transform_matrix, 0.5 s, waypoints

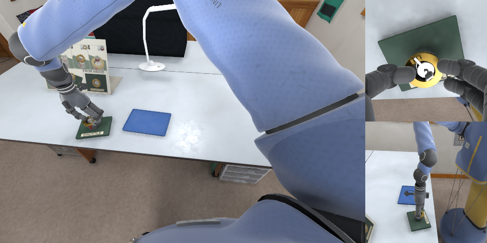R 690 287 67, 0 0 -100, -45 -89 0, 34, tips 0 -26 159, 15 24 160, -15 38 164. Base. Camera 131 -19 611, 62 -16 -77, -25 -97 0
matrix: 0.893 -0.451 0.001 0.690 -0.451 -0.893 0.001 0.287 0.001 -0.001 -1.000 0.067; gripper: 0.034; thumb: 0.000 -0.026 0.159; index: 0.015 0.024 0.160; middle: -0.015 0.038 0.164
base: 0.000 0.000 0.000

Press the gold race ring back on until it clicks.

matrix: 0.910 -0.415 0.002 0.689 -0.415 -0.910 0.000 0.286 0.002 0.000 -1.000 0.064; gripper: 0.019; thumb: 0.000 -0.016 0.154; index: 0.015 0.017 0.157; middle: -0.015 0.028 0.162
